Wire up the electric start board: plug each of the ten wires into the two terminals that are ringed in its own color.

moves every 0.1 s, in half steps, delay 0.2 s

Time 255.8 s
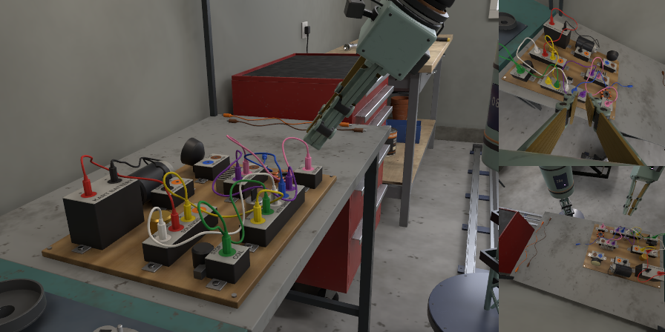C520 R526558449450580532524477594021e606386463

R478500570542474480500
R481502564541474478500
R479502564541476476500
R479502562539478472500
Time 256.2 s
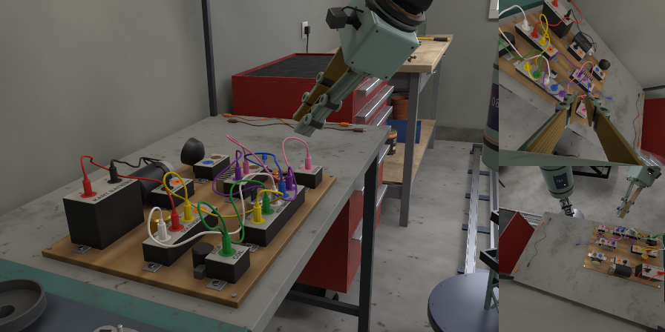C520 R522557463453576545500449586021e601388465

R482502560537478470500
R482502560535478470500
R482506558534478467500
R482506558532480465500
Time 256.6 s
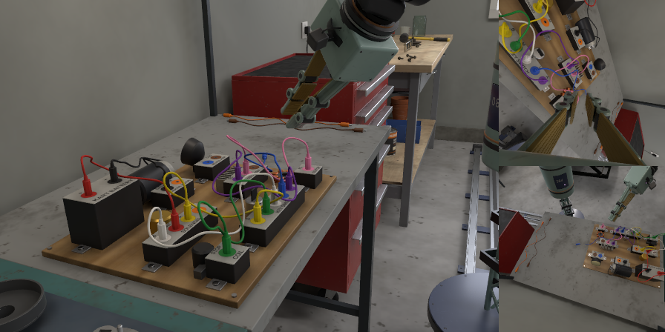C520 R518557476460572557473431568021e594392467

R480508558530480465500
R480514558530480463500
R482518556528480461500
R482524556527482459500
